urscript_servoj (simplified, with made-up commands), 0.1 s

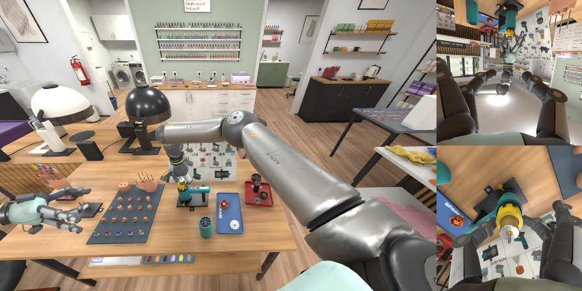R joints 98 3 -119 58 -69 21 109, 643 -59 147, 0 -1 -100, 79 61 0, 37, tips 0 -28 144, 23 78 145, 0 26 145, -23 79 145. L joints 82 71 -94 88 -30 55 -37, 583 267 294, 17 -93 -34, 98 17 0, 44, tips 0 31 145, 23 -101 131, 0 -30 147, -23 -101 131. Torso joints 771. Base. Head -24 36. Camera 135 -32 733, 74 -32 -59, -40 -92 0
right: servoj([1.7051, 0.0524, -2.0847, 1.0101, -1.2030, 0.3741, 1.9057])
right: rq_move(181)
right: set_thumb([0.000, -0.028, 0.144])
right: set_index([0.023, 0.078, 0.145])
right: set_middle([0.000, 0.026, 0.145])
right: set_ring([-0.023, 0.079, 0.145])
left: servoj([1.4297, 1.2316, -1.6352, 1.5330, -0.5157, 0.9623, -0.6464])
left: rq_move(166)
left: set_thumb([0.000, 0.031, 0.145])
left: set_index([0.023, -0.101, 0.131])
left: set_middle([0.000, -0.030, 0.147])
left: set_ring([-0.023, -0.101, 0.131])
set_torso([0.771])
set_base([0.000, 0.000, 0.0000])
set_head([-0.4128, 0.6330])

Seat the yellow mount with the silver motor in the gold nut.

right: servoj([1.7033, 0.0525, -2.0871, 1.0106, -1.1999, 0.3734, 1.8982])
right: rq_move(212)
right: set_thumb([0.000, -0.009, 0.138])
right: set_middle([0.000, -0.004, 0.134])
right: set_ring([-0.023, 0.078, 0.145])
left: servoj([1.4300, 1.2294, -1.6355, 1.5305, -0.5163, 0.9629, -0.6463])
left: set_index([0.023, -0.103, 0.128])
left: set_ring([-0.023, -0.103, 0.129])
set_base([0.000, 0.000, 0.0002])
set_head([-0.4101, 0.6331])
